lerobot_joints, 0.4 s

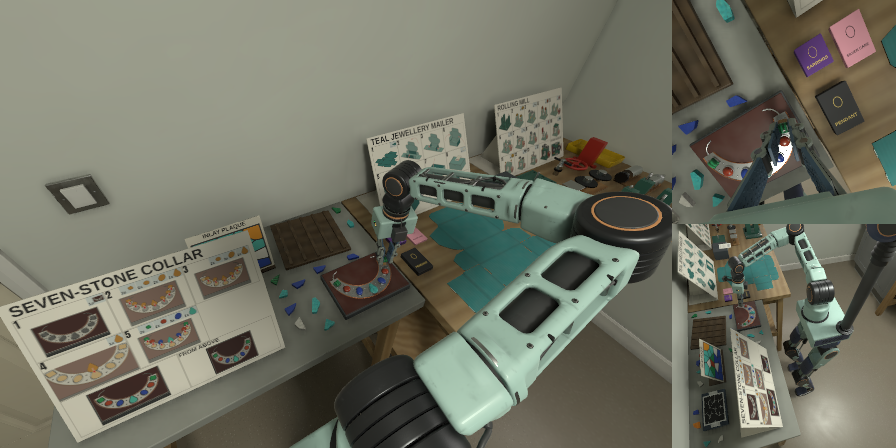R joints 92 73 79 112 -81 70 33, 403 -291 918, 7 -3 -100, -27 -96 1, 16. Torso joints 415. Base. Head -29 43. Camera -7 95 1556, 64 -35 -68, -48 -88 0
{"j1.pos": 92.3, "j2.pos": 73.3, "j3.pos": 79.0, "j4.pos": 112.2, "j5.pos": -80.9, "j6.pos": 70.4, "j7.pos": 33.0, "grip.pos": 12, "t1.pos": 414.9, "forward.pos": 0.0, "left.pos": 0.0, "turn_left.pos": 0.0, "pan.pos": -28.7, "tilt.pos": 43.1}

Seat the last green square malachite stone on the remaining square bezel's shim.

{"j1.pos": 91.7, "j2.pos": 73.6, "j3.pos": 78.1, "j4.pos": 111.9, "j5.pos": -81.5, "j6.pos": 69.8, "j7.pos": 33.3, "grip.pos": 11, "t1.pos": 414.9, "forward.pos": -0.1, "left.pos": 0.0, "turn_left.pos": 0.0, "pan.pos": -28.7, "tilt.pos": 43.1}
